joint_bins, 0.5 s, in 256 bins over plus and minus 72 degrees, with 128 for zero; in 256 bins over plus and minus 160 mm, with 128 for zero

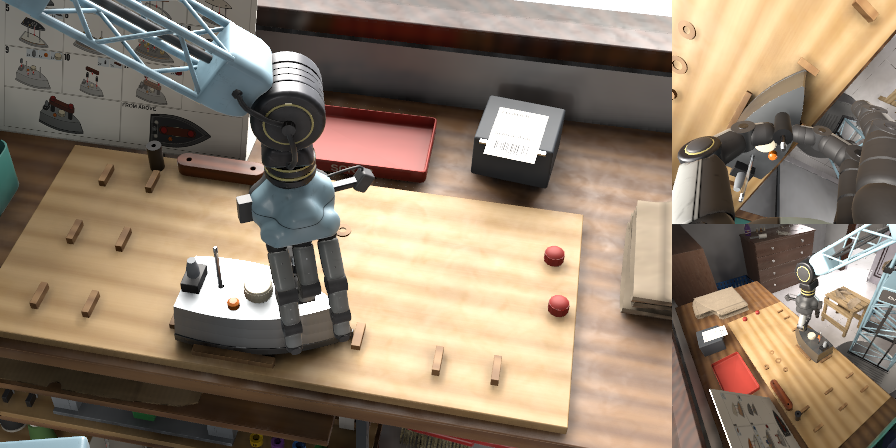R joints -12 52 -65 122 61 53 76, 481 -329 114, -3 1 -100, -97 -23 3, 15, tips 0 -22 157, 30 94 176, 0 17 160, -30 95 176. Torso joints 519. Base. Camera -401 -324 1088, 71 -5 -71, -8 -100 -2

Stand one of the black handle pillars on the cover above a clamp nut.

129 129 130 128 130 127 127 29 128 121 131 128 128 128 128 139 133 128 128 128 128 128 128 128
